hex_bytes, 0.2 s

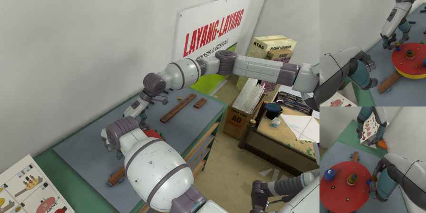R -75 726 710, 0 100 -1, -85 0 -53, 11, tips 24 36 133, 27 78 134, 8 56 87. L -134 675 531, 1 100 -1, 64 -1 -77, 34, tips 21 -31 153, 34 -85 154, 9 -86 154. Base. Camera 1677, 4 63 78, 100 -7 0

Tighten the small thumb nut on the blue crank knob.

800800800800800800E1C7C17FB802830807800800800800800800800800800800B75800800800800800800800800800800800800
